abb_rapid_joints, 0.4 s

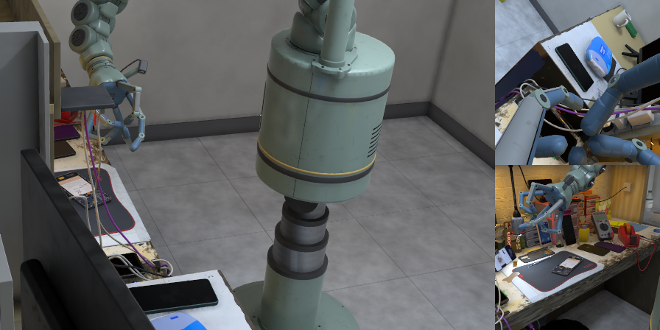R joints -38 26 11 14 46 30 -50, 277 442 230, -70 57 -43, 65 76 -5, 9, tips 0 0 191, 15 -5 133, 9 13 133, -9 13 133, -15 -5 133. Torso joints 214. Camera -436 1773 1050, 28 -83 -49, -92 -38 11
MoveAbsJ [-38.0,26.3,10.6,14.1,45.9,29.9,-49.8], vmax, fine, tool0;
g_MoveTo 8.9;
Set_thumb [0.0,0.4,191.4];
Set_index [14.9,-4.8,133.0];
Set_middle [9.3,12.8,133.4];
Set_ring [-9.3,12.8,133.4];
Set_little [-15.1,-4.9,132.7];
Set_torso [213.8];

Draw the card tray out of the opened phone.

MoveAbsJ [-36.8,25.4,12.4,16.8,46.2,27.0,-45.3], vmax, fine, tool0;
g_MoveTo 8.7;
Set_thumb [0.0,0.1,191.3];
Set_index [15.1,-5.3,132.6];
Set_middle [9.6,12.8,133.4];
Set_ring [-9.6,12.8,133.4];
Set_little [-15.1,-5.3,132.6];
